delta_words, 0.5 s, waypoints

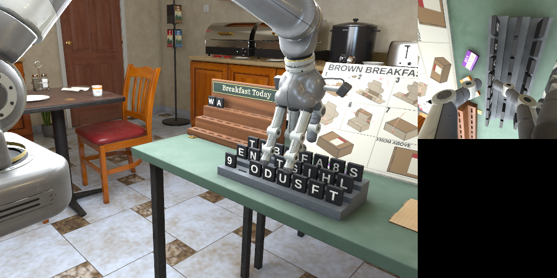R 229 228 751, 22 95 23, -67 32 -67, 22, tips 0 -24 176, 30 125 157, 0 22 178, -30 122 159. Base. Camera 340, 0 29 96, 100 -1 0

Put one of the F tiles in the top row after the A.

R down 21 close 13t500508500i500500500m500493500r500503497
